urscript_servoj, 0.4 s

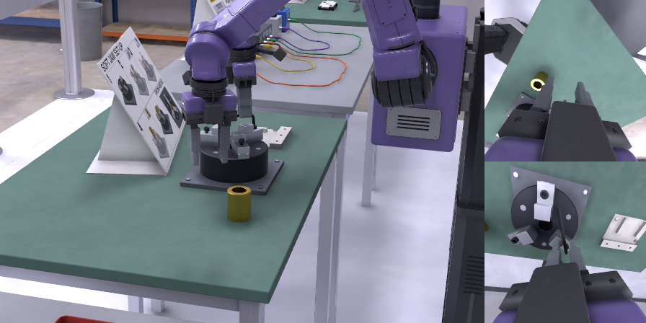R joints 129 6 56 95 -24 -79 65, 439 18 146, -5 -3 -100, 39 -92 0, 20. L joints 169 9 -22 118 10 -56 116, 405 399 173, 0 0 -100, 86 51 0, 44. Torso joints 725. Base. Camera -28 1742 708, 25 -90 -36, -96 -27 1
servoj([2.2577, 0.1037, 0.9731, 1.6493, -0.4132, -1.3849, 1.1350]) # right
rq_move(201) # right
servoj([2.9459, 0.1567, -0.3904, 2.0584, 0.1699, -0.9822, 2.0168]) # left
rq_move(136) # left
set_torso([0.725])
set_base([0.000, 0.000, 0.0000])

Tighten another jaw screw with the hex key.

servoj([2.2483, 0.0997, 0.9653, 1.6553, -0.4291, -1.3635, 1.1325]) # right
servoj([2.9449, 0.1569, -0.3902, 2.0575, 0.1700, -0.9825, 2.0169]) # left
set_base([0.000, 0.000, -0.0004])
